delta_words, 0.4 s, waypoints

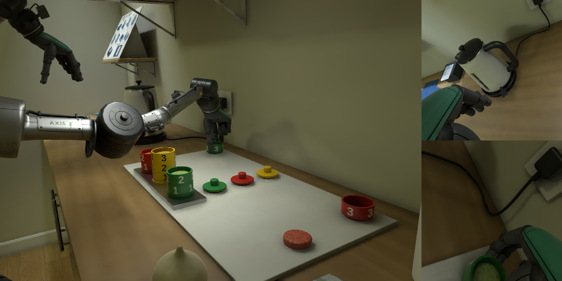R 3 268 1027, 1 100 -1, 35 1 94, 50, tips 15 15 124, 24 79 125, 6 80 125, -9 40 63, -21 39 57. L -445 33 966, 0 100 0, -51 0 -86, 96, tips 15 12 123, 21 -106 124, 4 -106 125, -13 -107 122, -28 -104 102. Base. Camera 305, -1 24 97, 100 4 0

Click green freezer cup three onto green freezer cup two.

R left 2 up 48 near 11 cw 1 close 15t504545485i498476495m499476493r500500496l500500497 L right 0 B500500500
